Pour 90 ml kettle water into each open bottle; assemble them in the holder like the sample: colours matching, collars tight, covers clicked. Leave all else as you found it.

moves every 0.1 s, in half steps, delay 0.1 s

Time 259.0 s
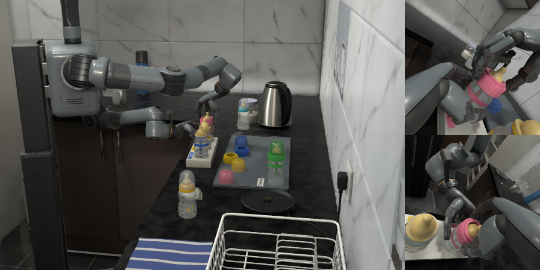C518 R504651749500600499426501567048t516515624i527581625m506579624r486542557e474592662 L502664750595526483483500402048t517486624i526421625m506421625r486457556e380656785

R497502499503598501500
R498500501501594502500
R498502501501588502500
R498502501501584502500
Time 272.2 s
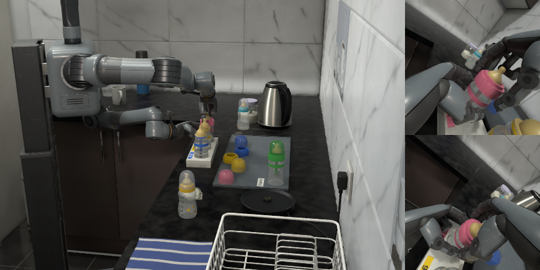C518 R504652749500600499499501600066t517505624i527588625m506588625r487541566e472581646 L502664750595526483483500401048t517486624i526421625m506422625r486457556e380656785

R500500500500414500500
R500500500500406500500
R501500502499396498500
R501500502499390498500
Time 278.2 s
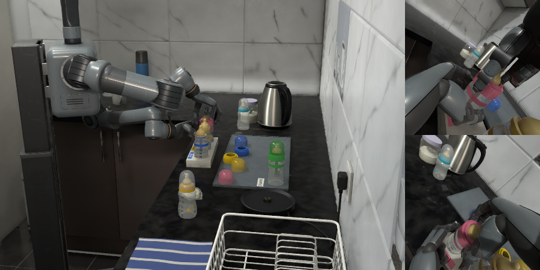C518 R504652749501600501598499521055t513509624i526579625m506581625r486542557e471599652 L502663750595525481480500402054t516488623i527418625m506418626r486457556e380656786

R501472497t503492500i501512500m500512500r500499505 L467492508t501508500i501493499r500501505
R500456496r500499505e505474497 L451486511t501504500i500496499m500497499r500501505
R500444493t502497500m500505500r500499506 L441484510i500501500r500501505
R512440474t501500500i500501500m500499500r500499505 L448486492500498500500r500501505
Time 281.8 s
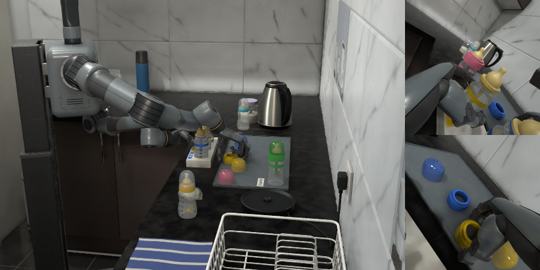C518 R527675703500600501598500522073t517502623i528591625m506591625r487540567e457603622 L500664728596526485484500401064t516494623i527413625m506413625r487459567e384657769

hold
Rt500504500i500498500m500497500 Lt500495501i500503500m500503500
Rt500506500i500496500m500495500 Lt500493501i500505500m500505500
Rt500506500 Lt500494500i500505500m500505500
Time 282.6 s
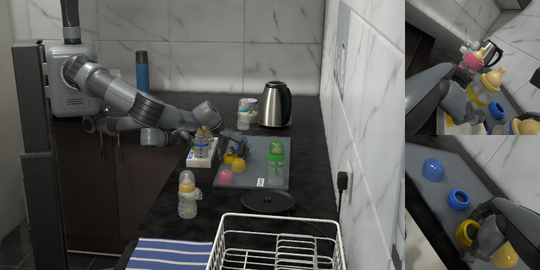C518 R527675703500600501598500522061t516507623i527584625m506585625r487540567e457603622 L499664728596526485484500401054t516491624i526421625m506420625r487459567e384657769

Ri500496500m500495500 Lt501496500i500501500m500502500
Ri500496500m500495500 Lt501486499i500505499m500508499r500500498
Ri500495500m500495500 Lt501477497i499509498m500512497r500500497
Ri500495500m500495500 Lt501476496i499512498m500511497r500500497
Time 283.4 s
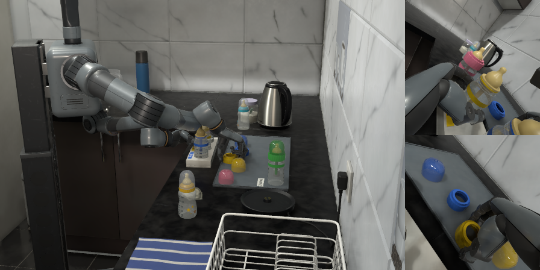C518 R527675703500600501598500522053t517506623i526576625m506575625r487540567e457603622 L500664728595526485484500401049t516488624i526423624m506422624r487459562e384657769

Rt501508500i500496499m500498499
Rt501518500i499492499m500494498r500500497 Lr500499497
Rt502526498i499488498m500490497
R500500500t502527497i499487498m500489497r500500497
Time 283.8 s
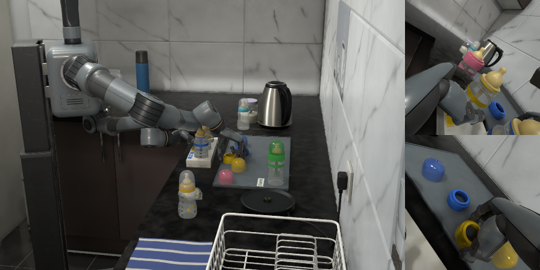C518 R527675703500600501598500522051t517507623i526575625m506574625r487540565e457603622 L500664728595526485484500401049t516489624i526423624m506422624r487459558e384657769

R501492502t501528496i499486497m500488496r500500497 Lr500499499
R501480502r500500497
R501460502499498498500r500500497
R498444501r500500497e504466491
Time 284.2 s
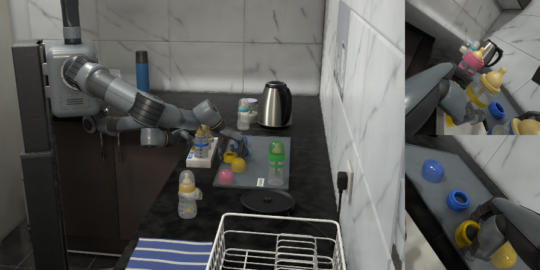C518 R527671703500600500598500522049t516508623i526575625m506574624r487540561e457601622 L500664728595526485484500401049t516489624i526423624m506422624r486458557e384657769

R492424507500492500500
R485414514500482500500r500501498
R476422519500474500500
R471436522498468501500
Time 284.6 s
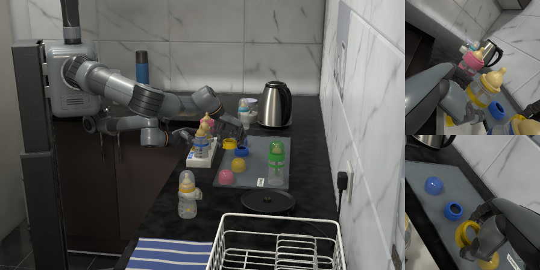C518 R525656706500600500595500531049t516508623i526575625m506574624r487541558e457592618 L500664728596526485484500401049t516489624i526423624m506422624r486457557e384657769

R471448525500464500500t503526497r500501499
R472458527500464500500
R470464528500466500500
R472464527500466500500
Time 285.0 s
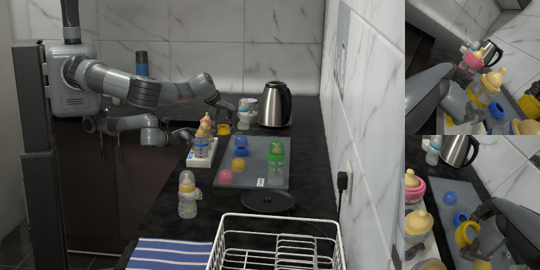C518 R519645711500600500584500554049t516508624i526575625m506573624r487542557e457586617 L500664728596526485484500401049t516489624i526423624m506422624r486457557e384657769

R472464527500466500500e503470501
R471462525500466500500
R471464525500466500500
R470464528501466502500
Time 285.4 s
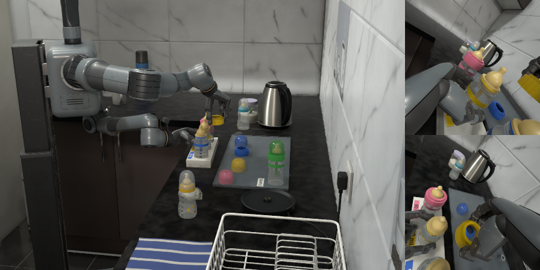C518 R513637717500600500567500574049t516508624i526575625m506573624r487542557e457581617 L500664728596526485484500401049t516489624i526423624m506422624r486457557e384657769

R470464528501466502500
R472466527500466500500
R472476527500466500500
R472494524498466501500
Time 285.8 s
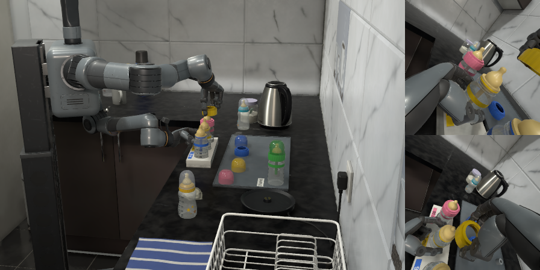C518 R506630723500600500546500589049t516508624i526575625m506573624r487542557e459578619 L500664728595526485484500401049t516489624i526423624m506422624r486457557e384657769

R479532520500474500500
R487566513500482500500
R492570507
R498554501500492500500e503520505
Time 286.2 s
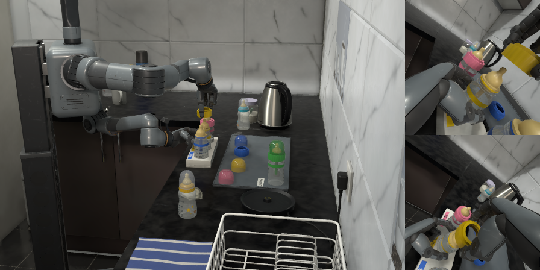C518 R502639726500600500529500596049t516508624i526575625m506573624r487542557e460583621 L500664728595526485484500401049t516489624i526423624m506422624r486457557e384657769

R501532497500464500500 Le504498502
R501512497499432498500
R501500502500414500500
R502496503500408500500 L501500502
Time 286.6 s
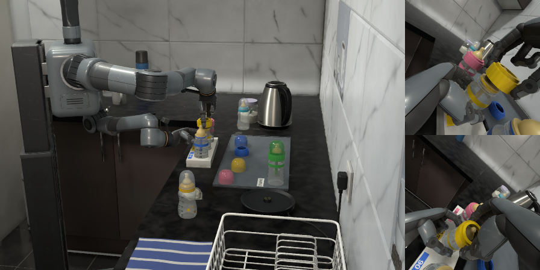C518 R502645726500600499495501600049t516508624i526575625m506573624r487542557e464586627 L500664728596526485484500401049t516489624i526423624m506422624r486457557e384657770

R501496502500404500500
R500496500499404498500e534516580
R501498502499404498500
R501500502499404498500
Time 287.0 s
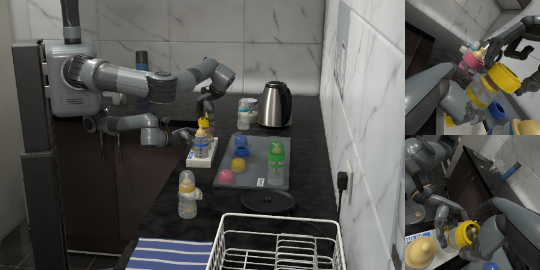C518 R502644726500600500425500567049t516508624i526575625m506573624r487542557e470590642 L500664728596526485484500401049t516489624i526423624m506422624r486457557e384656770

R500500500497404499500e523496591
R502498499497406499500
R502496499497436499500
R500498500497472499500
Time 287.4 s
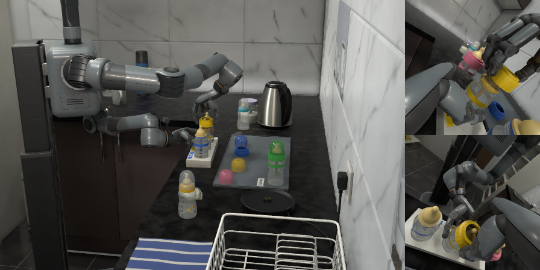C518 R502644727499600501401499513049t516508624i526575625m506573624r487542557e474589659 L500664728595526485484500401049t517489624i526423624m506422624r486457557e384657770

R501500497
hold
hold
hold
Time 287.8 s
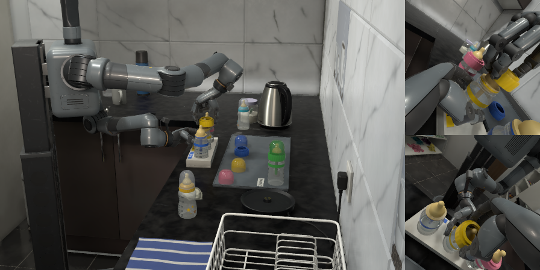C518 R502644726500600500400500508049t516508624i526575625m506573624r487542557e474589660 L500664728596526485485500401049t517489624i526423624m506422624r486457557e384657770

R498500501
R494502501
R491504501
R489506502m500489497r500501499
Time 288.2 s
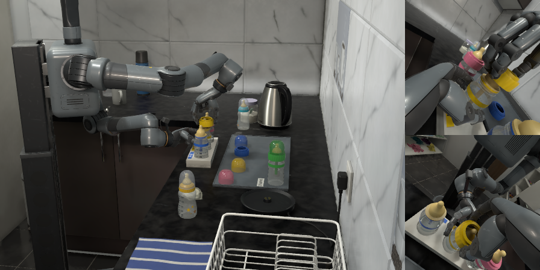C518 R501645727500600500400500508049t516508624i526575625m506573624r487542557e474590659 L500664728595526485484500401049t517489624i526423624m506422624r486457557e384657770

R490506503
R492508502
R497510502
R500510500
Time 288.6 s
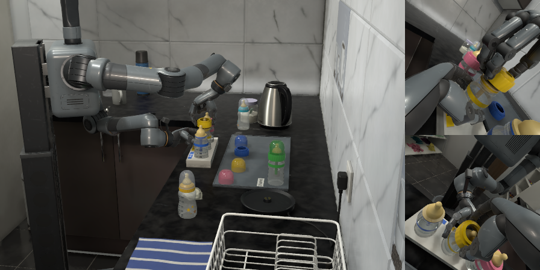C518 R500646727500600500400500508049t516508624i526575625m506573624r486543556e474591659 L500664728595526485484500401049t517489624i526423624m506422624r486457557e384657770

R500508500
R500510500
R500510500
R500510500
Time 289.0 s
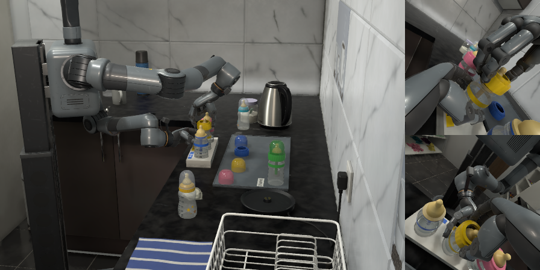C518 R500648727500600500400500508049t516508624i526575625m506573624r486543556e474592659 L500664728595526485484500401049t517489624i526423624m506422624r486457557e384657770

R500510500
R500510500
R500500500
Lt501475496
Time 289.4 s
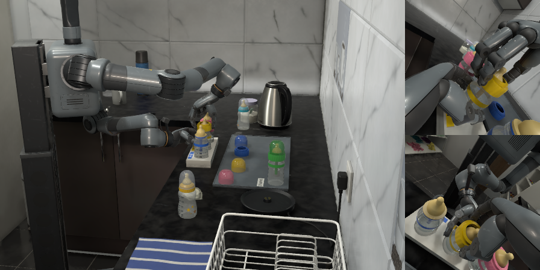C518 R500649727500600500400500508049t516508624i526575625m506573624r486543556e473592659 L500664728596526485484500401049t517489624i526423624m506422624r486457557e384657770

hold
hold
hold
hold
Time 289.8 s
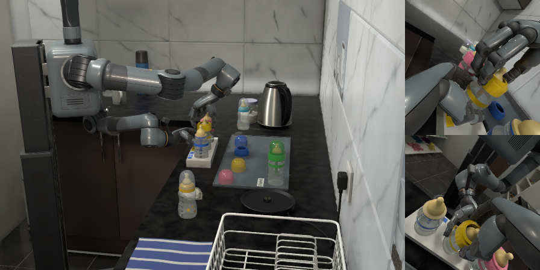C518 R500649727500600500400500508049t516508624i526575625m506573624r486543556e473592659 L500664728595526485484500401049t516489624i526423624m506422624r486457557e384657770

R500500500
R500496500
R500492500
R498492501
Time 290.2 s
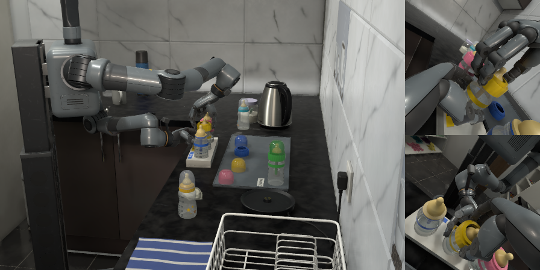C518 R500649727500600500400500508049t516508624i526575625m506573624r486543556e473592659 L500664728595526485484500401049t516489624i526423624m506422624r486457557e384657770

R495496503
R496500500
R497500495
R503500493
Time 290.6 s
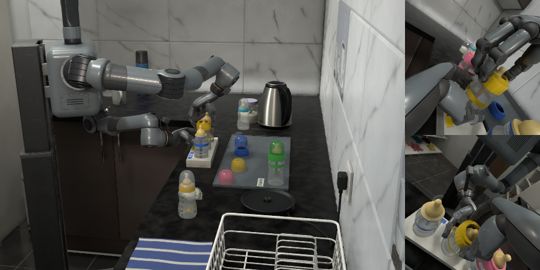C518 R499648727500600500400500508049t516508624i526575625m506573624r486543556e473592658 L500664728595526485484500401049t516489624i526423624m506422624r486457557e384657770

R507500496
R507500500
R506500506
R502500508
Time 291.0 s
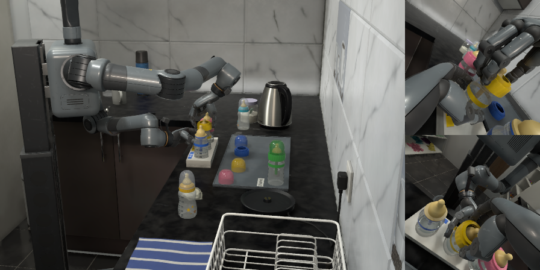C518 R500648727500600500400500508049t516508624i526575625m506573624r486543556e473592659 L500664728595526485484500401049t516489624i526423624m506422624r486457557e384657770

R497500507
R493498504
R491498501
R496500498
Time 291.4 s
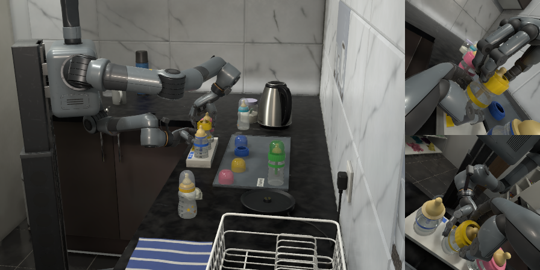C518 R499648728500600500400500508049t516508624i526575625m506573624r486543556e474592660 L500664728595526485484500401049t516489624i526423624m506422624r486457557e384657770

R502502496
R504504495
R502506499
R500508500
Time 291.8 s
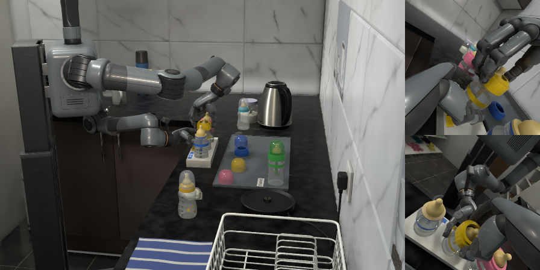C518 R500649727500600500400500508049t516508624i526575625m506573624r486543556e473592659 L500664728595526485484500401049t516489624i526423624m506422624r486457557e384657770

R500510500
R500510500
R500510500
hold
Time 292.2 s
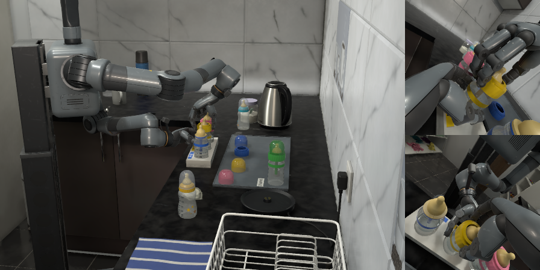C518 R500651727500600500400500508049t516508624i526575625m506574624r486543556e473593660 L500664728595526485484500401049t516489624i526423624m506422624r486457557e384657770

R500500500
hold
hold
R500500500
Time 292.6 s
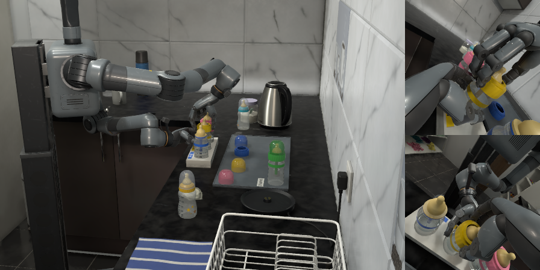C518 R500650727500600500400500508049t516508624i526575625m506574624r486543556e473593659 L500664728595526485484500401049t516489624i526423624m506422624r486457557e384657770

hold
hold
R500500500500522500500t504531495i499485497m500487497 Lt502470494i499515498m500514497
R500500500500546500500t505543489i498478495m500481494 Lt504458488i498521495m500520494
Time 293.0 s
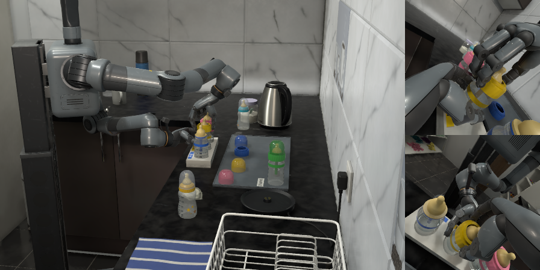C518 R500650727500600499400500510049t516508624i526575625m506574625r486543556e473593658 L500664728595526485484500401049t516488624i526423624m506422624r486457557e384657770

R499500498502570499500t505545488i498478494 Lt504457487i498522495m500521494
R499502498503588501500t505546487i498476493m500479492e483504417 Lt504456486i498523494m500522493
R499502498501596502500
R499502498501600502500
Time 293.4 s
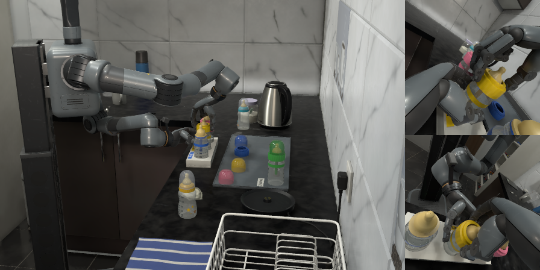C518 R500651727500600499421501561048t516509623i526575625m506574625r486543556e470594642 L500664728595526485484500401048t515488623i526424624m506422624r486457557e384656770

R497502499501598502500e466488413
R496502498501598502500
R496502498501594502500
R496504498501588502500
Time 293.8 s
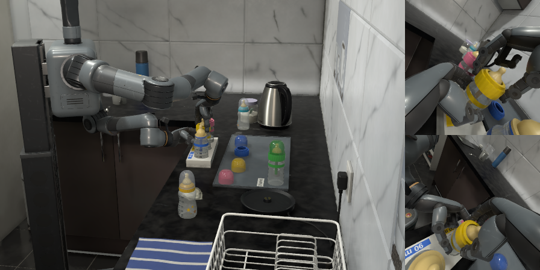C518 R500651727500600499481501598048t515510623i526575625m506574625r486543556e463591626 L499663728596525485484500401048t515488623i526424624m506423624r486457557e384657770

R495504499501586502500e474502462
R495504499501588502500 Lt506455487i498522495
R496504500500590500500
R494504501498594501500t509545487i498475493m500477492
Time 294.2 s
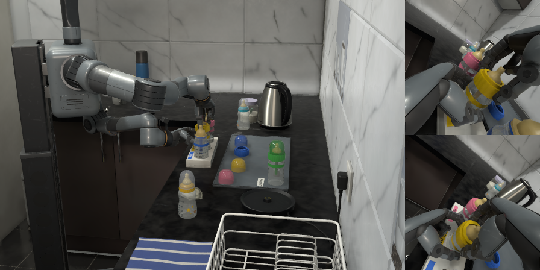C518 R500651727500600500545500590048t514510623i526575625m506575625r486543556e459594621 L499663728596525485484500401048t515488623i526424624m506423624r486457557e384657770

R494504501499598503500
R496504500499600503500
R494504501499600503500
R495504503498600504500
